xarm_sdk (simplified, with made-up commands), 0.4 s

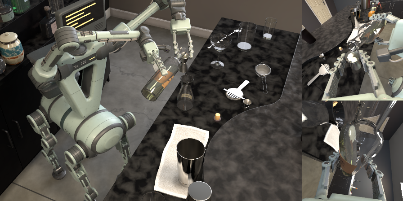R 592 62 192, 89 -36 -27, 20 -23 95, 67. L 552 230 203, 67 -51 -54, -61 -80 -1, 42. Camera 1415 -815 1119, -54 53 -66, 70 71 0
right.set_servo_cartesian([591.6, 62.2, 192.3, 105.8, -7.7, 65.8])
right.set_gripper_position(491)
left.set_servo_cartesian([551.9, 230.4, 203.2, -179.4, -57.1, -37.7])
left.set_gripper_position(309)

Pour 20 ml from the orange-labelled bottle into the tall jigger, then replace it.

right.set_servo_cartesian([591.9, 55.8, 193.4, 107.7, -10.4, 65.5])
right.set_gripper_position(421)
left.set_servo_cartesian([551.1, 230.3, 203.8, -179.4, -57.1, -37.8])
left.set_gripper_position(239)
